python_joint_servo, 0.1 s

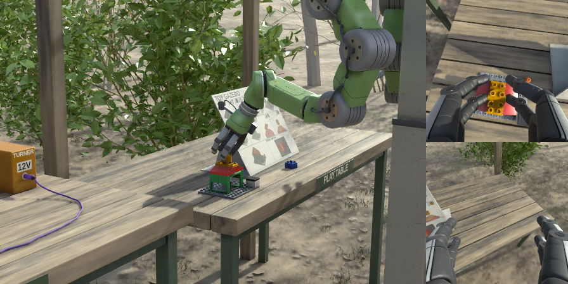R joints 78 -14 49 87 78 -105 75, 353 -618 288, 77 -26 -58, -31 -95 1, 126, tips 18 -74 147, 18 74 147, -18 74 147, -18 -74 147. L joints -14 -43 57 88 12 -89 145, 466 163 124, 50 13 -86, 24 -97 0, 25, tips 18 21 147, 18 -20 147, -18 -22 147, -18 22 147. Torso joints 720. Base. Camera -782 1722 585, 62 -75 -21, -77 -64 0
right.servo_j([1.353, -0.246, 0.847, 1.518, 1.353, -1.828, 1.307])
right.gripper.move(0.126)
right.move_thumb(0.018, -0.074, 0.147)
right.move_index(0.018, 0.074, 0.147)
right.move_middle(-0.018, 0.074, 0.147)
right.move_ring(-0.018, -0.074, 0.147)
left.servo_j([-0.246, -0.745, 0.991, 1.542, 0.203, -1.559, 2.526])
left.gripper.move(0.025)
left.move_thumb(0.018, 0.021, 0.147)
left.move_index(0.018, -0.020, 0.147)
left.move_middle(-0.018, -0.022, 0.147)
left.move_ring(-0.018, 0.022, 0.147)
torso.move(0.720)
base.move(0.000, 0.000, 0.000)

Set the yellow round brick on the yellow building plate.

left.servo_j([-0.251, -0.742, 0.985, 1.536, 0.193, -1.552, 2.538])
left.move_middle(-0.018, -0.014, 0.145)
left.move_ring(-0.018, 0.015, 0.145)
